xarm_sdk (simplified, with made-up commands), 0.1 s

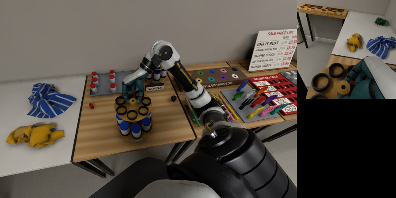R 366 -195 230, -41 28 -87, 57 82 0, 14, tips 15 26 124, 15 65 125, 6 45 63, -10 42 56, -22 42 51. Base. Head -37 48. Camera 82 -51 630, 49 -39 -78, -59 -80 3
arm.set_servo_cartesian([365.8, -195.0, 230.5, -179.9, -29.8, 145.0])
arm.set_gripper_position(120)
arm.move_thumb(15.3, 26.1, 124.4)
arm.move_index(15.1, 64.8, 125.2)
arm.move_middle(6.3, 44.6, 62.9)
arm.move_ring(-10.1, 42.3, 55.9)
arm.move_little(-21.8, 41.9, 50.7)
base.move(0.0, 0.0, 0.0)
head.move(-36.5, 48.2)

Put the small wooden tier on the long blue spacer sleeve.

arm.set_servo_cartesian([365.1, -194.6, 194.9, -180.0, -29.8, 151.8])
arm.set_gripper_position(0)
arm.move_thumb(16.1, 34.7, 122.6)
arm.move_index(16.8, 56.7, 123.0)
arm.move_middle(6.3, 44.8, 63.1)
arm.move_ring(-10.2, 42.6, 55.8)
arm.move_little(-21.4, 41.9, 50.5)
base.move(-0.1, -0.2, 0.0)
